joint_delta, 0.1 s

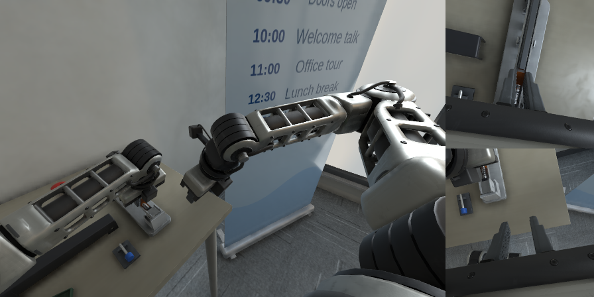R joints 105 67 -103 139 -111 72 63, 388 -198 894, 46 11 -88, 23 -97 0, 32. L joints 73 -10 -78 62 -138 91 81, 538 -90 815, 43 10 -90, 23 -97 0, 12. Torso joints 311. Base. Camera 110 -56 1207, 67 -53 -52, -62 -78 0

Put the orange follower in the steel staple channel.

L500498500495502500498495 B500500500
